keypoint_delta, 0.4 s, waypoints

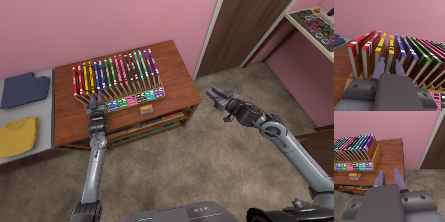R 224 533 315, -44 43 79, 87 0 49, 28. L -413 631 341, -31 13 94, 95 0 31, 28. Base. Camera 789, 0 93 36, 100 0 0

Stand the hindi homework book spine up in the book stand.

R500500500 L518493443 B500500500
